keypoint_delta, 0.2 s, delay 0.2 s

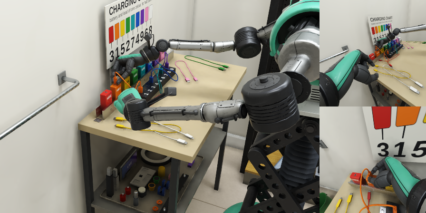R -141 641 1306, -37 68 -63, -89 -6 46, 0, tips 17 37 124, 17 59 126, 7 45 63, -10 43 55, -22 42 50. L -39 582 992, 20 78 59, 53 42 -73, 14, tips 15 -26 124, 15 -67 126, 6 -44 74, -10 -40 66, -21 -39 60. Base. Camera 744, 2 50 87, 100 -4 0

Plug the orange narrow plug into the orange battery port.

R500506499506501499498500503t501526489i504473487m500500500r500500500l501500501 L499500500503502497498499503t500500500i500500500m500501500r500500500l500500500 B500500500
